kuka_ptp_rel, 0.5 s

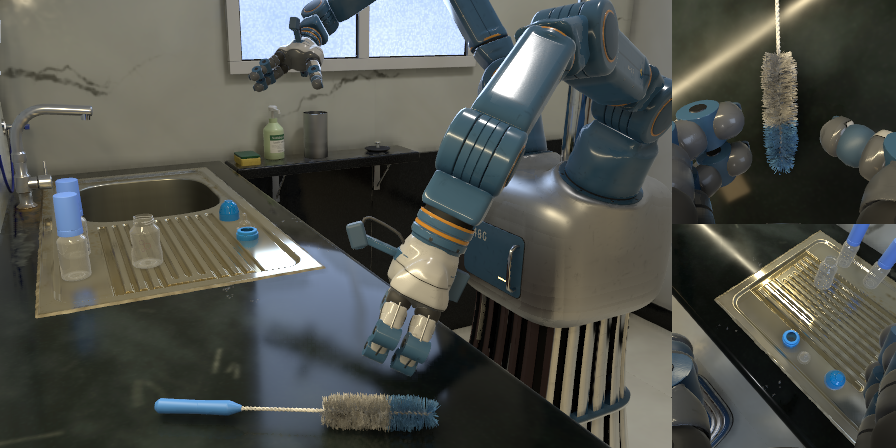R joints 31 10 2 103 46 51 -16, 499 -314 309, 59 55 -59, 69 -72 2, 115, tips 0 -72 116, 15 70 117, -15 70 117. L joints 12 60 -32 51 33 47 17, 668 431 93, 42 -7 -90, -45 -88 -14, 44, tips 0 34 108, 15 -33 109, -15 -33 109. Torso joints 192. Camera 950 920 402, -40 -87 -30, -91 42 0

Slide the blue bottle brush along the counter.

L: PTP_REL {A1 3.25, A2 2.85, A3 1.90, A4 -0.46, A5 0.97, A6 -3.08, A7 -3.12}
L: GRIP(43.9)
